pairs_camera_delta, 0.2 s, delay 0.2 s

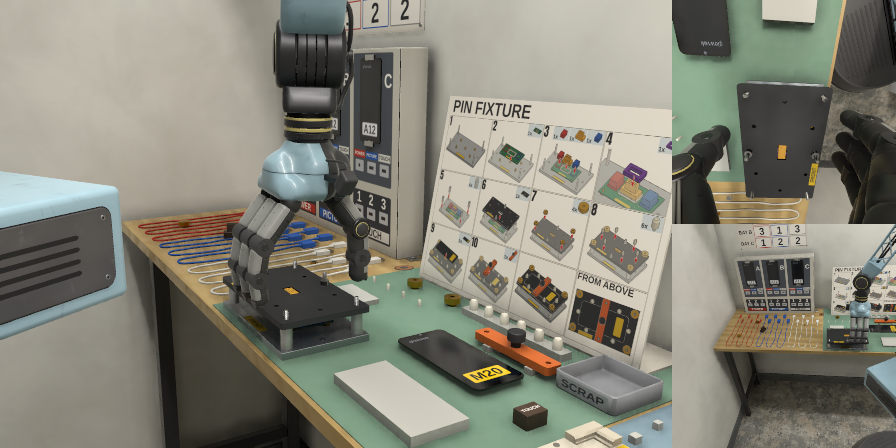R -40 65 863, -3 97 25, -87 10 -48, 133, tips 0 -80 176, 30 76 178, 0 77 178, -30 77 179. Base. Camera 350, 0 -97 -23

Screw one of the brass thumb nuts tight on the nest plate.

position x=+0 y=-24 z=-7 rotation rx=-0.1 ry=-0.1 rz=+0.1 grip=-1 thumb thumb_x=+0 thumb_y=+1 thumb_z=+0 index index_x=+0 index_y=+0 index_z=+0 middle middle_x=+0 middle_y=+0 middle_z=+0 ring ring_x=+0 ring_y=+0 ring_z=+0 | base forward=+0 left=+0 turn_left=+0.0
